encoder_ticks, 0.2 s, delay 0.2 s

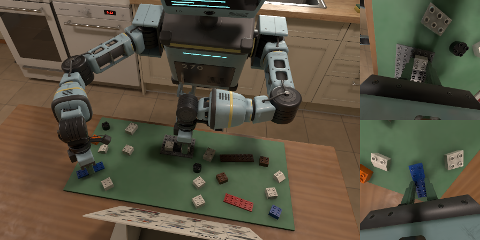R joints 109 45 -77 74 81 -92 -100, 611 -348 36, 0 0 -100, 79 62 0, 25. L joints 118 10 -93 96 -93 87 -3, 455 -24 37, 0 0 -100, 100 1 0, 31. Torso joints 352. Base. Camera 1080 52 843, -68 -11 -72, -17 99 1
3290,2559,1172,2892,2966,998,911,25,3387,2161,992,3141,984,3038,2009,31,352,0,0,2048

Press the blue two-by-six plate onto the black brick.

3300,2546,1172,3085,2986,962,1240,10,3401,2175,1004,3149,1000,3051,2005,47,351,0,0,2048
